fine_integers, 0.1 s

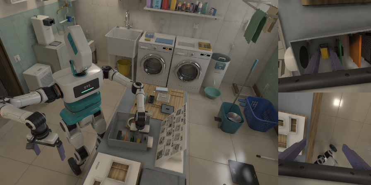R 449 -409 270, 0 0 -100, -82 -58 0, 128. L 581 125 34, 0 0 -100, -78 -62 0, 32. Base. Camera 1095 -477 1105, -53 58 -61, 70 71 7
44940,-40922,26967,27883,-14406,50,12800,58072,12501,3403,28272,-13662,-33,3172,0,0,0

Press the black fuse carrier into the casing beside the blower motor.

44938,-40923,26967,27883,-14406,51,12800,58072,12501,5503,28272,-13659,-21,3172,1,1,-2
